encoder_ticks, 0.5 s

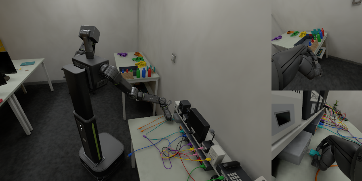R joints 33 7 63 53 -71 -56 110, 414 -618 12, 28 -31 -91, -72 -69 2, 5, tips 13 26 90, 15 50 92, 5 38 52, -8 36 46, -19 36 42. L joints 132 12 146 127 -70 -59 -120, 420 304 262, 4 -50 -87, -100 -9 1, 4, tips 15 -27 91, 15 -51 92, 6 -36 62, -8 -34 56, -18 -33 50. Torso joints 821. Base. Camera -589 -985 980, 66 53 -53, 63 -78 1
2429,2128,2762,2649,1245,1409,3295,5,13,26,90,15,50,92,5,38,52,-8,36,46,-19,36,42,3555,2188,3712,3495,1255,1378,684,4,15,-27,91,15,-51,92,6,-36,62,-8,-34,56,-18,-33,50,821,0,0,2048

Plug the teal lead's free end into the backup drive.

2437,2134,2768,2638,1245,1405,3336,0,14,39,84,17,38,85,5,38,51,-9,36,46,-18,36,42,3555,2188,3712,3495,1255,1379,684,4,15,-27,91,15,-51,92,6,-36,62,-8,-34,56,-18,-33,50,821,0,0,2048
